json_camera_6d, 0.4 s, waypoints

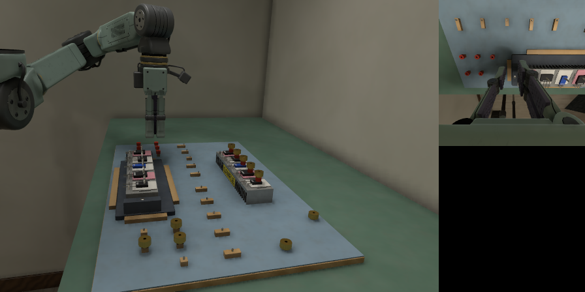R -159 -43 757, -5 96 29, 26 29 -92, 24. Base. Camera 292, 5 -95 -29
{"arm": {"position": [-0.159, -0.043, 0.757], "rotation": [0.965, -0.025, 0.262, 0.258, 0.293, -0.921], "gripper": 0.024}, "base": [0.000, 0.000, 0.000]}

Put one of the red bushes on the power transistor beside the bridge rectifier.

{"arm": {"position": [-0.162, -0.020, 0.817], "rotation": [0.965, -0.025, 0.262, 0.258, 0.293, -0.921], "gripper": 0.024}, "base": [0.000, 0.000, 0.000]}
